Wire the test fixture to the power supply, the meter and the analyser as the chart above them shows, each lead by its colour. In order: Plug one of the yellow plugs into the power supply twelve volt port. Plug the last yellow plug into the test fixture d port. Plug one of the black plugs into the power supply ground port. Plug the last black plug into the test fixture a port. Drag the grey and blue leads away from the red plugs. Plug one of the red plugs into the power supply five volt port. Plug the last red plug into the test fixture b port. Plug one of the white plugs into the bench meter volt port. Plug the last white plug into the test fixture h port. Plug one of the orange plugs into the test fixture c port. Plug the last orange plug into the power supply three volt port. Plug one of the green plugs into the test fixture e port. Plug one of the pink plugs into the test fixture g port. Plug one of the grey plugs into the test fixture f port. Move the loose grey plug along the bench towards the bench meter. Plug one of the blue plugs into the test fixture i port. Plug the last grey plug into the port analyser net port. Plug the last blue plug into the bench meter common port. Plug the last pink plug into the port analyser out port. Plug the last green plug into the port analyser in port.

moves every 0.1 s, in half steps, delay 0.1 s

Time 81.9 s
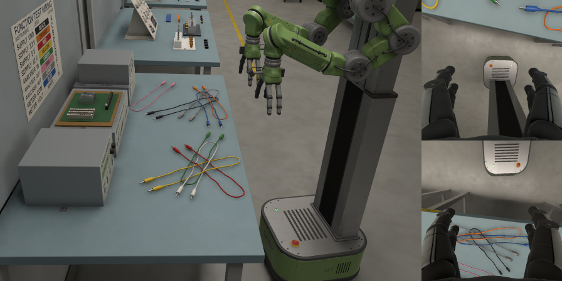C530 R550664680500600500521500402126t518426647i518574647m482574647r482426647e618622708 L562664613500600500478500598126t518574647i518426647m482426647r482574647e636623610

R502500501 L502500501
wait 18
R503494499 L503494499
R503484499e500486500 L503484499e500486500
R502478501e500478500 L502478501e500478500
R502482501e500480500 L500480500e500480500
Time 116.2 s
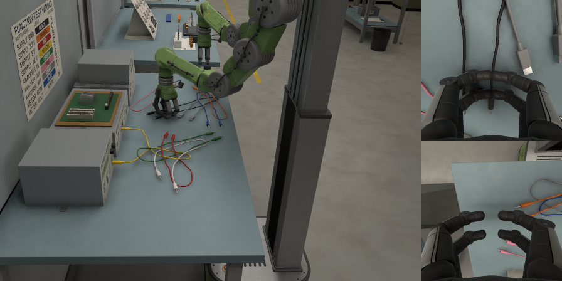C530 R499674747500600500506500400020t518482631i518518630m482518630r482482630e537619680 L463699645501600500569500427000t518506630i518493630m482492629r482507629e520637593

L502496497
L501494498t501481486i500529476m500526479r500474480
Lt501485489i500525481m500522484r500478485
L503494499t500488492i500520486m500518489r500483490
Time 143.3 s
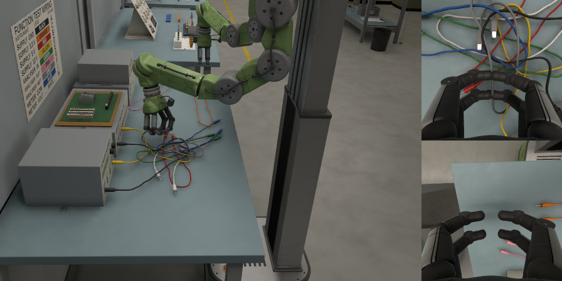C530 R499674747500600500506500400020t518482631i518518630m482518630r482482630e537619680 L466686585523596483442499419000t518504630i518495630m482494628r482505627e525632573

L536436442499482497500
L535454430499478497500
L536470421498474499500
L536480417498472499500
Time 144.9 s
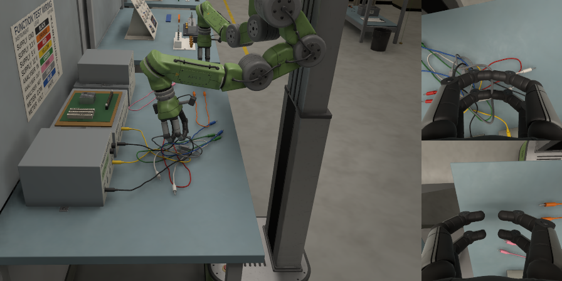C530 R499674747500600500506500400020t518482631i518518630m482518630r482482630e537619680 L484669545529595494484499401000t518505631i518495631m482494629r482505629e541616562

Lm500514492
hold
L497508489501498498500
L490520473501496491500
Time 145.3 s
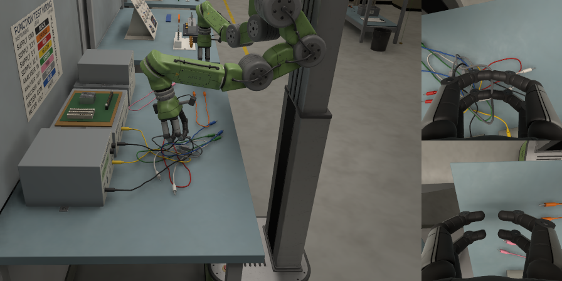C530 R499674747500600500506500400020t518482631i518518630m482518630r482482630e537619680 L483670545530595495484499401000t518505631i518495631m482494629r482505629e540616562

L491528451499490486500
L499528430500484484500t500489492i500517488m500515491r500485491
L511520416500480488500t500487490i500520485m500518488r500482488
L524508410500480493500t500485488i500523482m500521485r500479485
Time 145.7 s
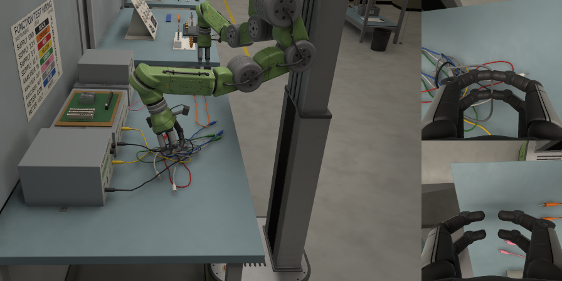C530 R499675747500600500506500400020t518482631i518518630m482518630r482482630e537619680 L483675532540592499495501400000t518505631i518495631m482494629r482505629e531616557

L539500412499476495500t500483486i500525479m500524483r500477483
L548500417499474495500t500481484i500528476m500526480r500475480
L554502422499470497500t500480482i500530472m500527477r500474477
L558506427498468499500t500482486i500527478m500523483r500477483
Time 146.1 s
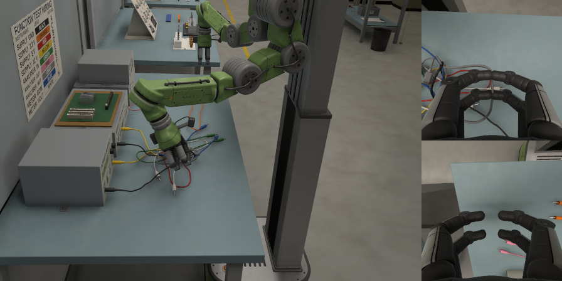C530 R499674747500600500506500400020t518482631i518518630m482518630r482482630e537619680 L490676517543590506511501401000t518504630i518495630m482495628r482504628e530615552

L562508432497466501500t501486489i500522483m500519487r500482487
L564510433497466501500t501489493i500517489m500514492r500486492
L568512438499466502500t500490493i500516490m500513493r500487493
L574514443497468505500m500513492
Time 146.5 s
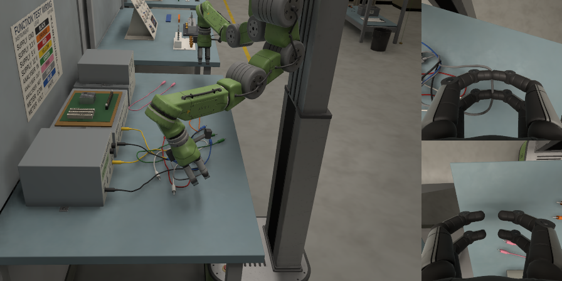C530 R499674747500600500506500400020t518482631i518518630m482518630r482482630e537619680 L505678501539591517538501408000t519505631i518495631m482495629r482505629e534617546

L578516448496470507500
L580518453493470508500
L580520453492472507500t500487491i500519486m500517489r500484489
L579522451493476508500t500489492i500517489m500514491r500487491
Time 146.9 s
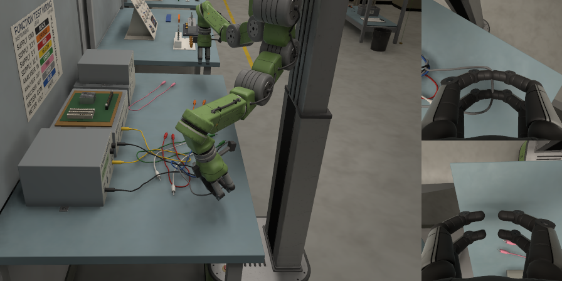C530 R499674747500600500506500400020t518482631i518518630m482518630r482482630e537619680 L521682491529593521558500418000t518505631i518495631m482495630r482505629e541623544

L575524446493480508500t500487491i500520486m500517489r500484489
L572524442493484505500t500485489i500522483m500519486r500481486
L566522434494488503500t500483487i500525480m500522483r500478483
L555518423496494502500t500484487r500479484
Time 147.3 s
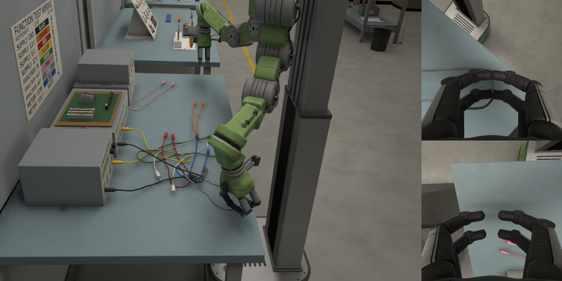C530 R499674747500600500506500400020t518482631i518518630m482518630r482482630e537619680 L535687479523595521567500426000t518505631i518495631m482494629r482504629e544627539

L542512414496496502500t500487491i500520486m500517489r500484489
L532508408t500486489i500523483m500520486r500481486
L525504413t500484487i500525480m500522483r500478484
L520502424t500482485i500528477m500525480r500476481
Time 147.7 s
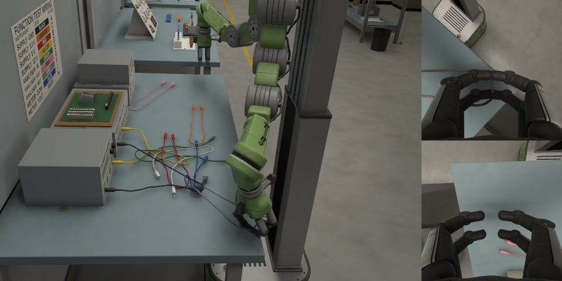C530 R499674747500600500506500400020t518482631i518518630m482518630r482482630e537619680 L541690462521595521569501428000t518503631i518493631m482494629r482504629e544625524

L517498445t500481483i500531473m500527477r500474477
L514496471t500481482i500533471m500529475r500473476
Le500464488
L507498495
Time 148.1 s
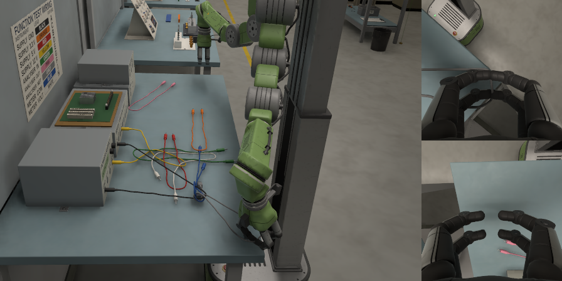C530 R499674747500600500506500400020t518482631i518518630m482518630r482482630e537619680 L543690455521596520569500428000t518502630i518493631m482495629r482504629e544623518

L505498496
hold
hold
hold
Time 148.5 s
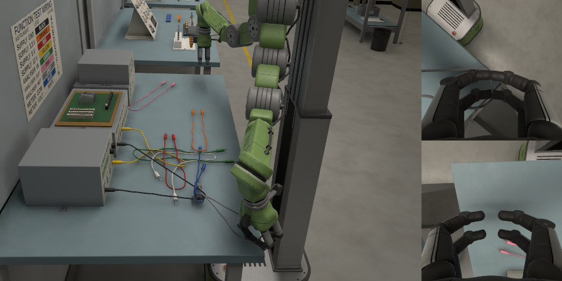C530 R499674747500600500506500400020t518482631i518518630m482518630r482482630e537619680 L543690455521596520569500428000t518502630i518493631m482495629r482504629e544623518

hold
hold
hold
hold
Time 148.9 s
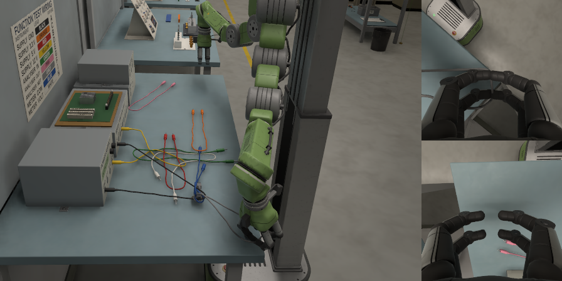C530 R499674747500600500506500400020t518482631i518518630m482518630r482482630e537619680 L543690455521596520569500428000t518502630i518493631m482495629r482504629e544623518

hold
hold
L510494490
L518490485
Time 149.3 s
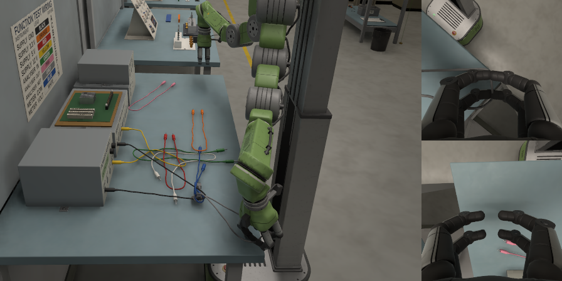C530 R499674747500600500506500400020t518482631i518518630m482518630r482482630e537619680 L543690455521596520569500428000t518502630i518493631m482495629r482504629e544623517

L523486481
L525484477
L526484475
L527486476t500482483
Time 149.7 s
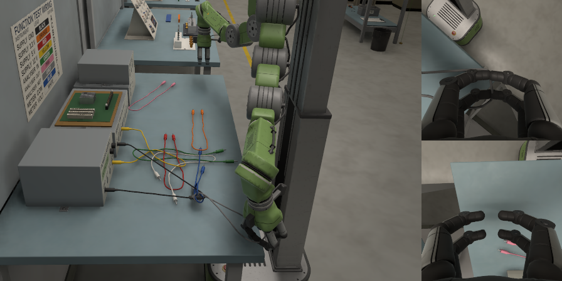C530 R499675747500600500506500400020t518482631i518518630m482518630r482482630e537619680 L545688453521596520570500428000t518501630i518492631m482495629r482504629e545622516

L524488479
L521494484
Lt501483484i500536470r500472476
hold
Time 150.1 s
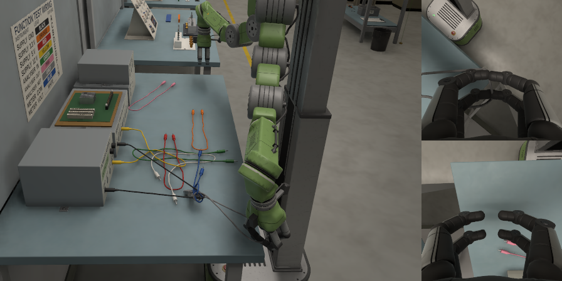C530 R499675748500600500506500400020t518482631i518518630m482518630r482482630e537619680 L547686451521596520570500429000t518500629i518490632m482494629r482504629e545620514

hold
Lt500483483i500537469
hold
hold
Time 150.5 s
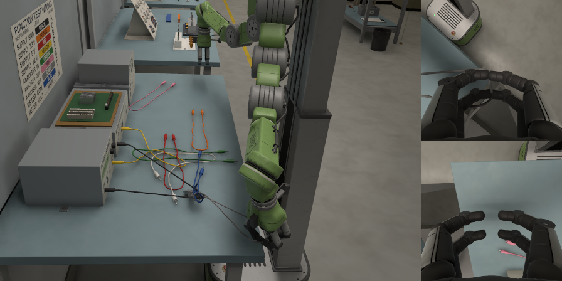C530 R499675747500600500506500400020t518482631i518518630m482518630r482482630e537619680 L547686451521596520570500429000t518500630i518489632m482494630r482504629e545621514

hold
hold
hold
hold
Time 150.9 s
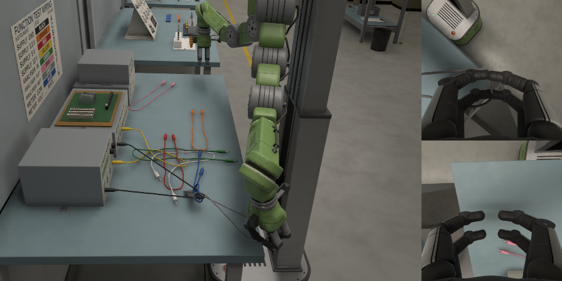C530 R499675747500600500506500400020t518482631i518518630m482518630r482482630e537619680 L547686451521596520570500429000t518500630i518489632m482494630r482504629e545621514

hold
L504498500
L493500512
L482502524
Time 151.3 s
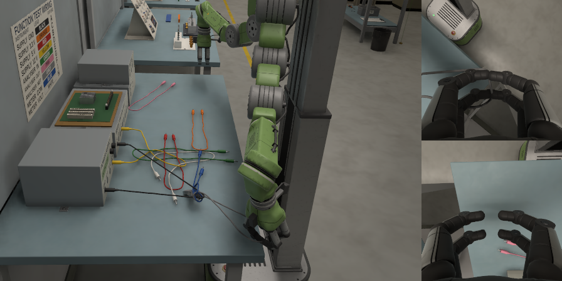C530 R499675747500600500507500400020t518482631i518518630m482518630r482482630e537619680 L546687453521596520570499429000t518500630i518490632m482494630r482504629e545621516

L473502531
L467504537r500472475
L463506541
L461506544t501482485i500534472m500528477r500474478
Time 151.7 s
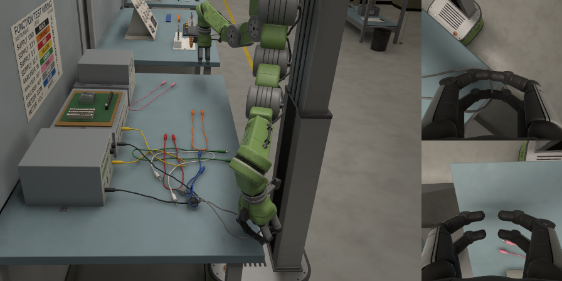C530 R499674746500600500507500400020t518482631i518518630m482518630r482482630e537619680 L540688459521596520569499428000t518502630i518492632m482494630r482504629e543624522

L462504543t501485488i500529478m500524482r500478483
L468504539t501488491i500525483m500519487r500482488
L475502532t500491493i500521486m500516490r500486491
L485502519t500490493
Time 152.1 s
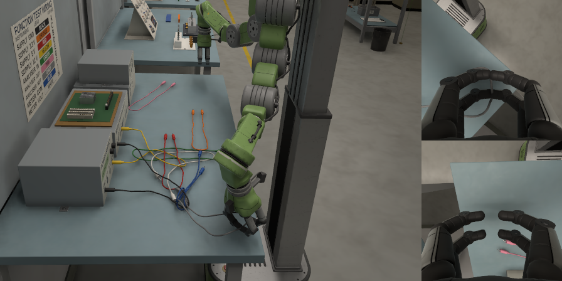C530 R499674747500600500507500400020t518482631i518518630m482518630r482482630e537619680 L533688467521596519569499427000t518503631i518492633m482494630r482504630e542626529

hold
L502500501
L502500501502500501500
hold
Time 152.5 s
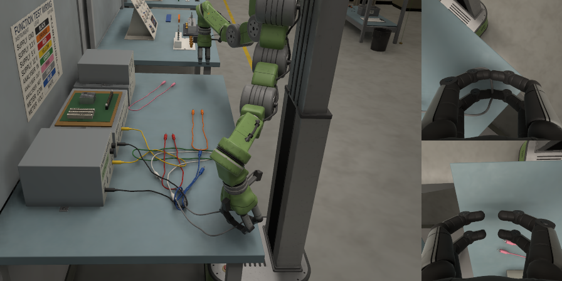C530 R499674747500600500506500400020t518482631i518518630m482518630r482482630e537619680 L532689468521596520569500427000t518503631i518492633m482494630r482504630e541626529

hold
hold
hold
hold
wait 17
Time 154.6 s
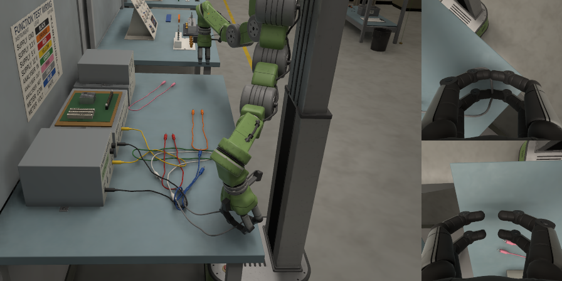C530 R499674747500600500506500400020t518482631i518518630m482518630r482482630e537619680 L532689468521596520569500427000t518503631i518492633m482494630r482505630e541626529

hold
hold
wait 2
L502512501
L502528501
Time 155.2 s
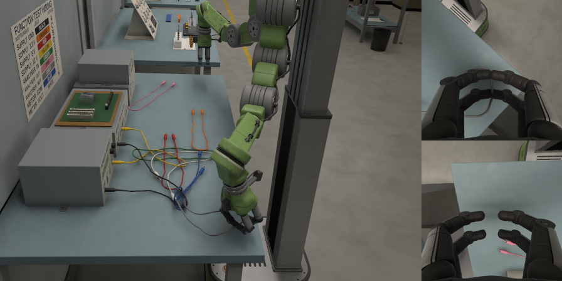C530 R499674747500600500506500400020t518482631i518518630m482518630r482482630e537619680 L532689468521596520569500427000t518503631i518492633m482494630r482504630e541626529

L502536501
L501532498
L500520500
hold
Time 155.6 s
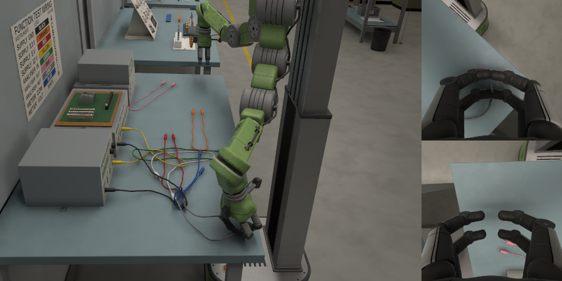C530 R499674747500600500506500400020t518482631i518518630m482518630r482482630e537619680 L532696468521596521569501427000t518503631i518492633m482494630r482504630e541629528

hold
hold
hold
hold
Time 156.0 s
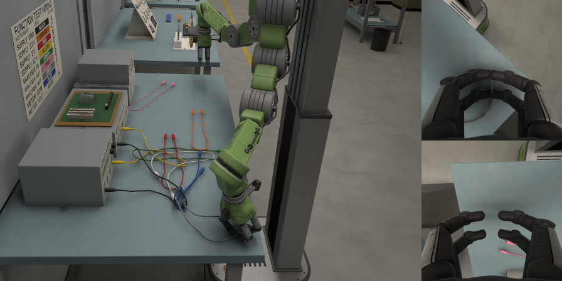C530 R499674747500600500506500400020t518482631i518518630m482518630r482482630e537619680 L532696468521596520569500427000t518503631i518492633m482494630r482504630e541629528

L503498502
hold
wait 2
Lt500492493i500519487m500513491r500487492
Lt500500497i500508493m500504496r500497497
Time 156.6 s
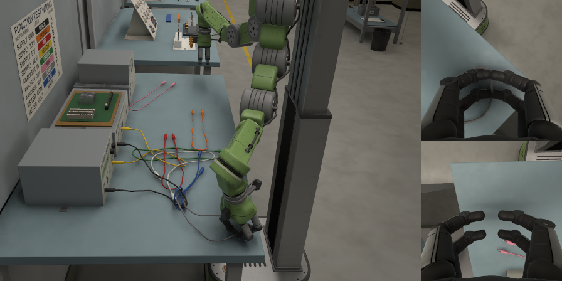C530 R499674747500600500506500400020t518482631i518518630m482518630r482482630e537619680 L532696468521596520569500427000t518503631i518492633m482494630r482504630e541629529

Lt500509499i500496496m500494499r500507500
Lt500512500i500491498m500490500r500512501
Lt500512502i500489499m500491501r500510501
Lt500506501i500493501
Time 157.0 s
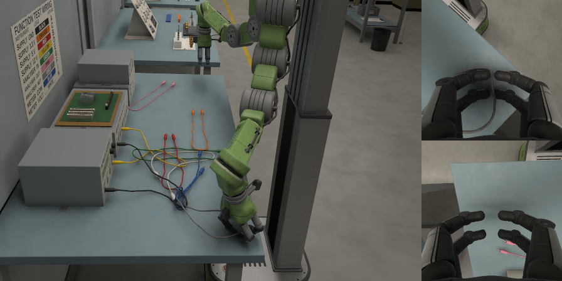C530 R499674747500600500506500400020t518482631i518518630m482518630r482482630e537619680 L532696468521596520569500427013t518515630i518486630m482487630r482514630e541629529

Li500497500
Lt500499500
L500492500t500499500
L500478500i500501500
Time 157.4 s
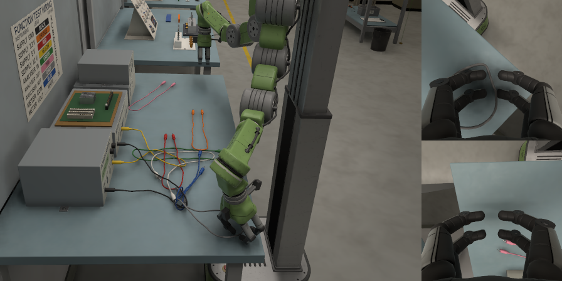C530 R499674747500600500506500400020t518482631i518518630m482518630r482482630e537619680 L532696468521596520569500427017t518516631i518483630m482484630r482516631e541629529

L502464501
L502454501
L502454501
L502458501
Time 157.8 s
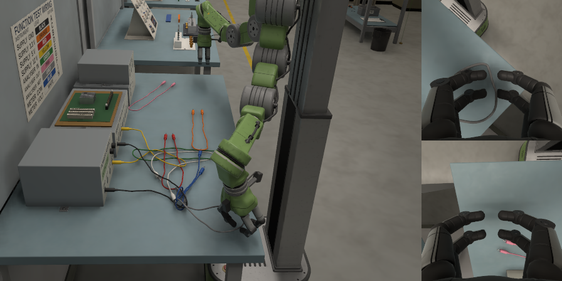C530 R499674747500600500506500400020t518482631i518518630m482518630r482482630e537619680 L532687468521596520569500427016t518516631i518484630m482484630r482516631e541626529

L502472501
L502486501
L502496501
hold
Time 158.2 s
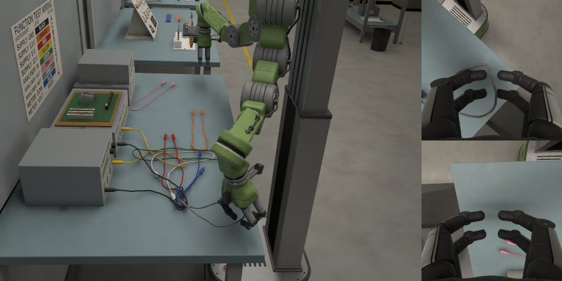C530 R499674747500600500506500400020t518482631i518518630m482518630r482482630e537619680 L532684468521596520569500427016t518516631i518484630m482484630r482516631e541624529

hold
hold
hold
hold
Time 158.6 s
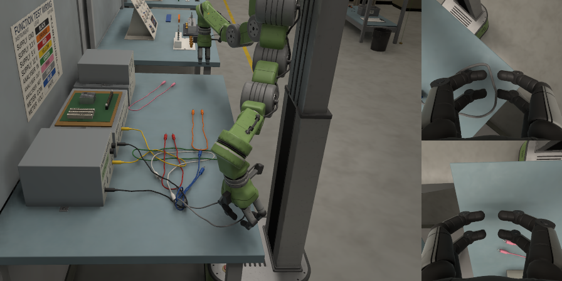C530 R499674747500600500506500400020t518482631i518518630m482518630r482482630e537619680 L532683468521596520569500427016t518516631i518484630m482484630r482516631e541624529

L496480502500508500500
L489466503500518500500
L476472505500538500500
L464490507500556500500
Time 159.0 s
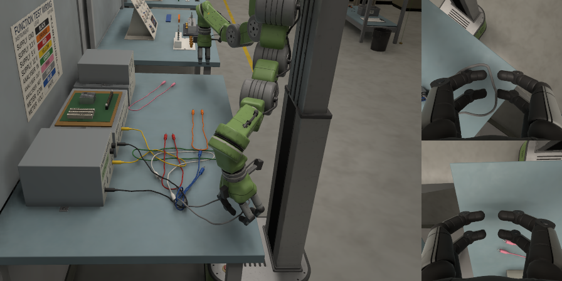C530 R499674747500600500506500400020t518482631i518518630m482518630r482482630e537619680 L529679468524596517558500419016t518516631i518484630m482484630r482516631e540622530

L458502508500566500500
L457504507500566500500
L455504506500566500500
L454500504500566500500
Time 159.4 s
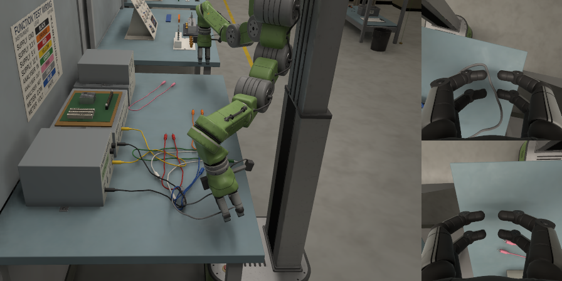C530 R499674747500600500506500400020t518482631i518518630m482518630r482482630e537619680 L521679469529596506520500402016t518516631i518484630m482484630r482516631e538622534

L455502506502566501500
L453502505502566501500
L452504507499566502500
L450502506499566502500
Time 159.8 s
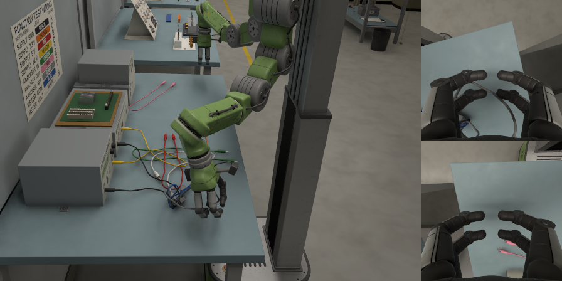C530 R499674747500600500506500400020t518482631i518518630m482518630r482482630e537619680 L510680470528596491467501406016t518516631i518484630m482484630r482516631e535624539

L449502508499566502500
L450502506499564502500e500500521
L459502507500556500500e500500516
L469502505500544500500e500500512
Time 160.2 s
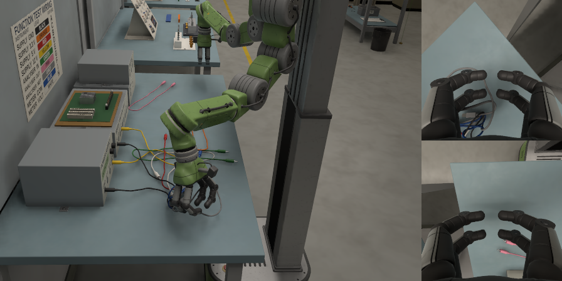C530 R499674747500600500506500400020t518482631i518518630m482518630r482482630e537619680 L499681471521595479429501430016t518516631i518484630m482484630r482516630e535624543

L482502503501524503500e500502507
hold
hold
L503498499500500500500
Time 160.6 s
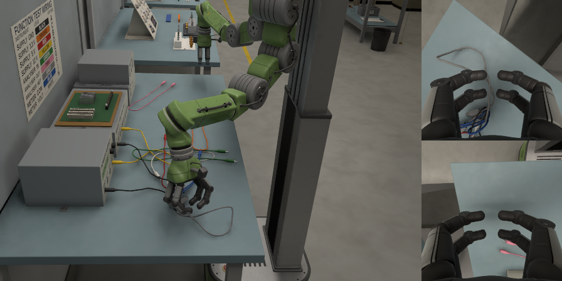C530 R499674747500600500506500400020t518482631i518518630m482518630r482482630e537619680 L497681472518596478422500438016t518516631i518484630m482484630r482516630e535624544

hold
hold
hold
L497506510500506500500
L488512521500514500500
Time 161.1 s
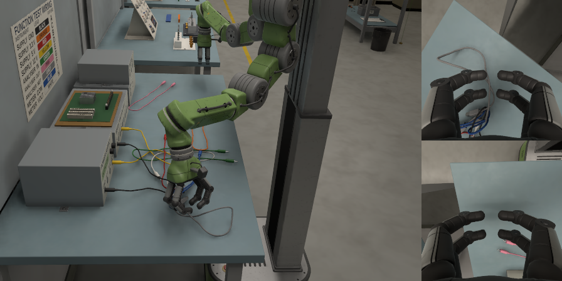C530 R499674747500600500506500400020t518482631i518518630m482518630r482482630e537619680 L496681472518596478421501438016t518516631i518484630m482484630r482516630e535624544

L485518526500516500500
L486522524500516500500
L491526516
L498526508
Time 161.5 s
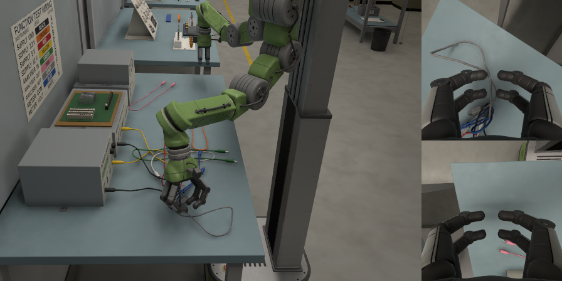C530 R499674747500600500506500400020t518482631i518518630m482518630r482482630e537619680 L493685476516596476415501447016t518516631i518484630m482484630r482516630e536626548

L500514500
hold
L503500499
hold
